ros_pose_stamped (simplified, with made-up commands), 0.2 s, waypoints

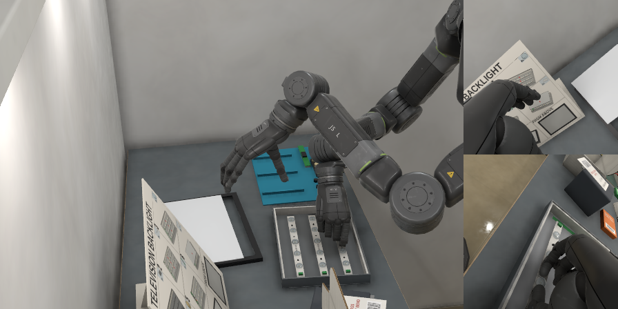R 352 -47 805, 0 -2 -100, 7 100 -2, 5, tips 18 32 106, 19 60 107, 7 44 63, -10 42 56, -22 42 51. L 554 64 1053, 0 0 -100, -100 0 0, 96, tips 15 12 123, 21 -106 124, 4 -106 125, -13 -107 122, -28 -104 102. Base. Camera 685 1439 1827, -5 -89 -46, -99 9 -5
right_pose: {position: {x: 0.3523, y: -0.0467, z: 0.8055}, orientation: {x: -0.034, y: -0.999, z: 0.010, w: 0.002}}
right_gripper: {position: 0.0049}
right_thumb: {thumb_x: 0.0177, thumb_y: 0.0323, thumb_z: 0.1058}
right_index: {index_x: 0.0185, index_y: 0.0601, index_z: 0.1071}
right_middle: {middle_x: 0.0066, middle_y: 0.0444, middle_z: 0.0632}
right_ring: {ring_x: -0.0098, ring_y: 0.0425, ring_z: 0.0558}
right_little: {little_x: -0.0221, little_y: 0.0415, little_z: 0.0508}
left_pose: {position: {x: 0.5539, y: 0.0641, z: 1.0529}, orientation: {x: 0.707, y: -0.707, z: -0.001, w: 0.001}}
left_gripper: {position: 0.0960}
left_thumb: {thumb_x: 0.0151, thumb_y: 0.0120, thumb_z: 0.1231}
left_index: {index_x: 0.0211, index_y: -0.1056, index_z: 0.1242}
left_middle: {middle_x: 0.0040, middle_y: -0.1062, middle_z: 0.1253}
left_ring: {ring_x: -0.0125, ring_y: -0.1069, ring_z: 0.1215}
left_little: {little_x: -0.0281, little_y: -0.1044, little_z: 0.1022}
base: {forward: 0.0000, left: 0.0000, turn_left: 0.000}

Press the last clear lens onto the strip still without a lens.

right_pose: {position: {x: 0.3517, y: -0.0470, z: 0.8073}, orientation: {x: -0.034, y: -0.999, z: 0.011, w: 0.002}}
right_gripper: {position: 0.0110}
right_thumb: {thumb_x: 0.0178, thumb_y: 0.0291, thumb_z: 0.1058}
right_index: {index_x: 0.0176, index_y: 0.0646, index_z: 0.1070}
right_middle: {middle_x: 0.0066, middle_y: 0.0439, middle_z: 0.0671}
right_ring: {ring_x: -0.0098, ring_y: 0.0415, ring_z: 0.0587}
right_little: {little_x: -0.0221, little_y: 0.0405, little_z: 0.0533}
left_pose: {position: {x: 0.5534, y: 0.0641, z: 1.0531}, orientation: {x: 0.707, y: -0.707, z: -0.001, w: 0.001}}
base: {forward: 0.0000, left: -0.0001, turn_left: 0.000}
